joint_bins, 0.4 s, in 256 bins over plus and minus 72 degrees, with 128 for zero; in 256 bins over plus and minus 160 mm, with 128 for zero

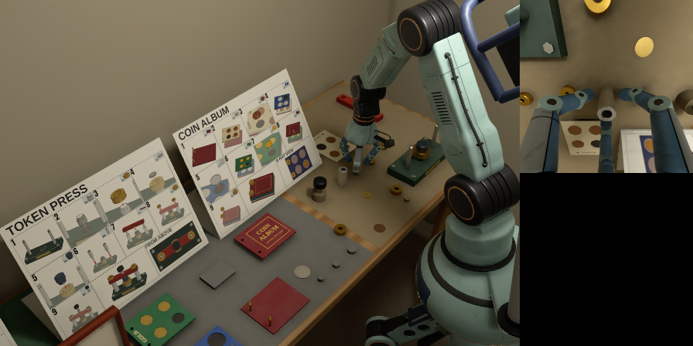R joints 56 21 122 16 32 -92, 204 -338 41, 1 0 -100, 92 39 0, 42, tips 0 -29 146, 25 14 146, -25 14 146. Torso joints 230. Base. Camera 343 1015 1132, 8 -76 -65, -99 -10 0

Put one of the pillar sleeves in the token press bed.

128 128 128 128 128 128 32 128 138 128 119 123 128 136 124 128 128 128 128 128
